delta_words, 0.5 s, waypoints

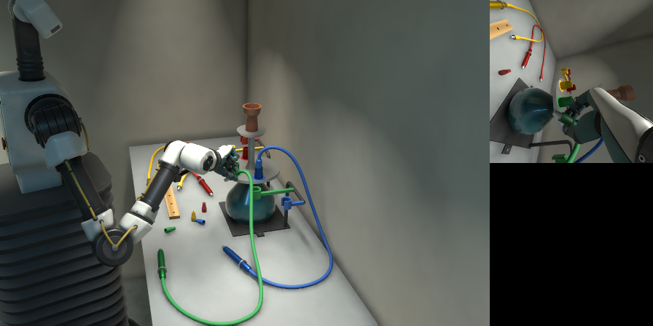R -28 697 1337, 59 75 29, -9 -29 95, 12, tips 15 32 125, 24 60 126, 6 58 125, -10 43 56, -22 42 50. Base. Camera 922, 0 44 90, 100 -1 0

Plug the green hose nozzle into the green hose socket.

R left 3 up 61 away 34 tipaway 2 ccw 18 tipright 22 close 12t503530487i497484493m499487494r500500500l501500501 B500500500
